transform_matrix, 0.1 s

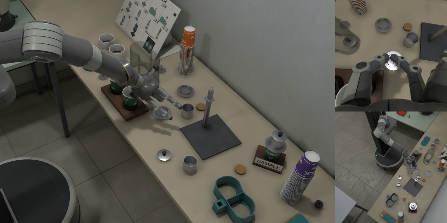R 692 -242 111, 64 -1 -77, -1 -100 1, 1, tips 0 -17 176, 30 125 157, 0 7 178, -30 125 157. Base. Camera 2 -1152 1217, 44 53 -73, 81 -58 6
matrix: 0.765 -0.010 0.644 0.692 -0.004 -1.000 -0.011 -0.242 0.644 0.006 -0.765 0.111; gripper: 0.001; thumb: 0.000 -0.017 0.176; index: 0.030 0.125 0.157; middle: 0.000 0.007 0.178; ring: -0.030 0.125 0.157
base: 0.000 0.000 0.000

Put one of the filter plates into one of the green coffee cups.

matrix: 0.765 0.024 0.644 0.697 0.023 -1.000 0.011 -0.251 0.644 0.006 -0.765 0.103; gripper: 0.032; thumb: 0.000 -0.031 0.176; middle: 0.000 0.029 0.178
